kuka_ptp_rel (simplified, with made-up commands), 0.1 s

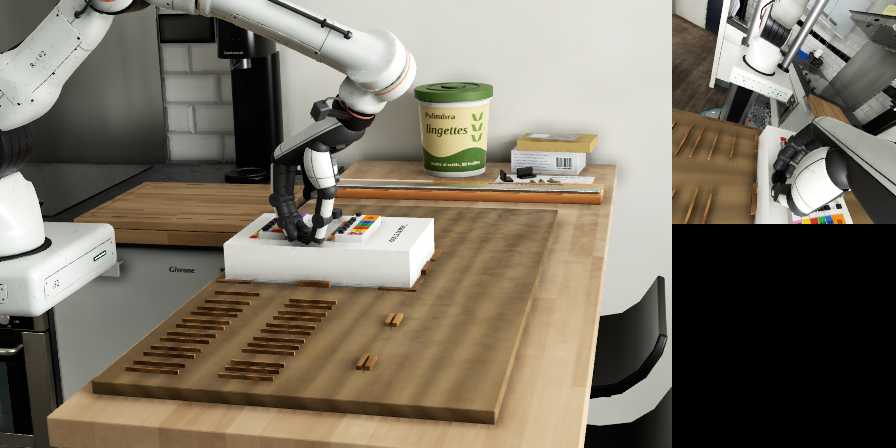R joints 0 39 75 -28 124 164, 575 34 102, -2 -3 -100, -88 48 0, 17, tips 19 45 177, 33 84 178, 9 83 178, -15 61 79, -31 59 72. Torso joints 582. Base. Camera 1033 -1577 544, -24 94 -25, 97 24 -4

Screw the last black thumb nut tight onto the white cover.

PTP_REL {A1 0.20, A2 -0.38, A3 0.51, A4 0.96, A5 -1.02, A6 1.17}
GRIP(14.6)
SET_thumb({thumb_x -1.9, thumb_y -5.0, thumb_z 1.0})
SET_index({index_x 0.1, index_y 4.1, index_z 1.1})
SET_middle({middle_x 0.0, middle_y 1.1, middle_z 0.1})
